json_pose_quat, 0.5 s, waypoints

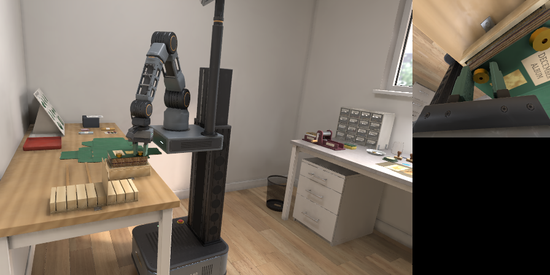R 318 244 106, 0 0 -100, 88 -48 0, 30. Base. Camera 612 1355 460, -47 -85 -23, -88 47 8
{"arm": {"position": [0.318, 0.244, 0.106], "rotation": [0.001, 0.859, 0.512, 0.002], "gripper": 0.030}, "base": [0.000, 0.000, 0.000]}

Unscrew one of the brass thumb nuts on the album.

{"arm": {"position": [0.318, 0.244, 0.107], "rotation": [-0.002, 1.000, -0.021, 0.003]}}
